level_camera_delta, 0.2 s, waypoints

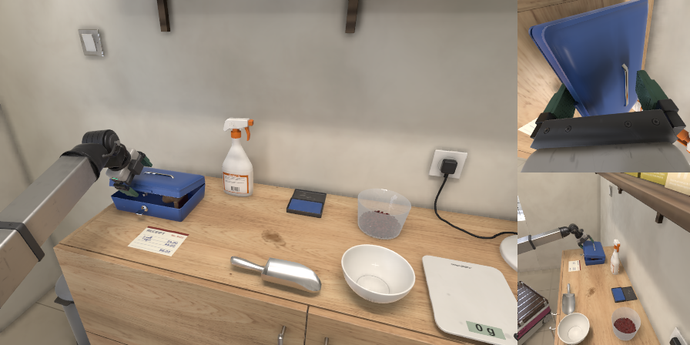R -373 441 843, 18 82 55, 25 -57 78, 94. Camera 551, 0 45 89, 100 1 0

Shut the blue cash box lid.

R498509492500500500500
